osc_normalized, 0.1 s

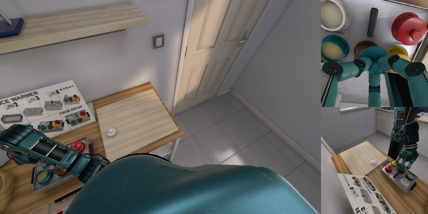R 430 362 1021, -3 -3 -100, -34 -94 4, 11, tips 0 -14 152, 13 7 152, -12 7 152. Base. Camera 95 -32 1606, 52 -26 -82, -45 -89 0

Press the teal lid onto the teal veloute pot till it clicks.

[-0.039, 0.130, -0.017, -0.002, 0.010, 0.042, 0.71, 0.000, 0.000, 0.000, 0.000, 0.000, 0.000, 0.000, 0.000, 0.000, 0.000, 0.000, 0.000]
